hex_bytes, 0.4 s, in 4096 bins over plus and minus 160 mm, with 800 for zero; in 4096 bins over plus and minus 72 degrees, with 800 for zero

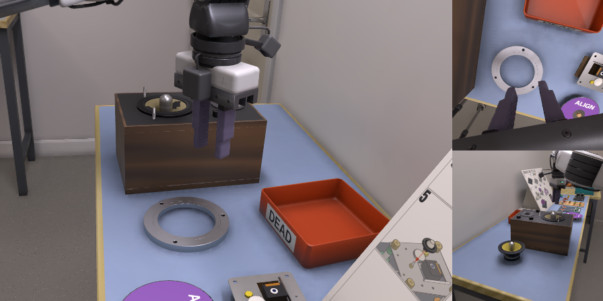R 3 282 593, 1 100 0, 73 -1 -68, 32. Base. Camera 433, 4 44 90, 100 -8 0

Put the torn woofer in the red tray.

9974336D68037F9800AC6800800800
